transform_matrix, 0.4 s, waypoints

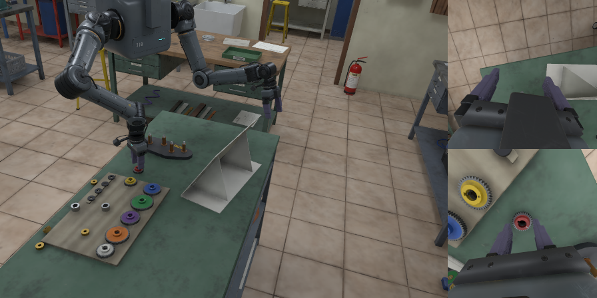R 268 -264 43, 0 0 -100, -97 22 0, 44. L 609 310 226, 34 0 -94, 0 -100 0, 94. Base. Camera 1354 -1165 1031, -48 69 -54, 79 61 8
right matrix: -0.225 -0.974 0.004 0.268 -0.974 0.225 -0.003 -0.264 0.002 -0.005 -1.000 0.043; gripper: 0.044
left matrix: 0.940 0.003 0.341 0.609 0.002 -1.000 0.002 0.310 0.341 -0.001 -0.940 0.226; gripper: 0.094
base: 0.000 0.000 0.000

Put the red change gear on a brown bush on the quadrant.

right matrix: -0.224 -0.975 0.005 0.269 -0.975 0.224 -0.001 -0.265 0.000 -0.005 -1.000 0.025; gripper: 0.004
